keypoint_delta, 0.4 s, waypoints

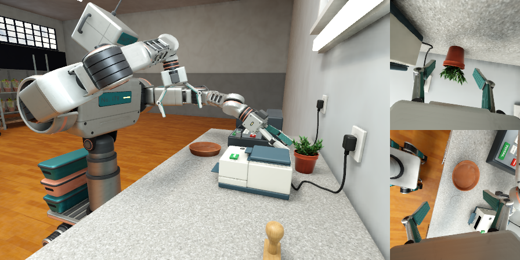R -51 130 884, 23 97 4, 96 -24 15, 144. L 352 234 761, 73 53 -43, 51 -1 86, 108. Camera 320, 0 23 97, 100 -1 0

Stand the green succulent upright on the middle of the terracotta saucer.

L545531472501500501501500501
